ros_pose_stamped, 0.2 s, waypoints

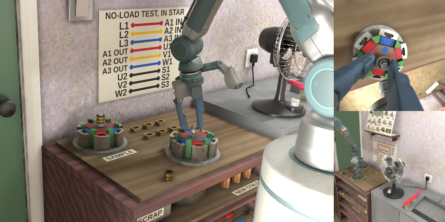R 478 -149 115, -14 -17 -98, -62 -75 22, 34. Camera -204 929 604, 56 -75 -34, -79 -61 6
pose: {position: {x: 0.4776, y: -0.1494, z: 0.1151}, orientation: {x: 0.935, y: -0.337, z: -0.036, w: 0.105}}
gripper: {position: 0.0341}

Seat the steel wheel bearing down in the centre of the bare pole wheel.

pose: {position: {x: 0.4775, y: -0.1494, z: 0.1150}, orientation: {x: 0.935, y: -0.337, z: -0.036, w: 0.105}}
gripper: {position: 0.0196}
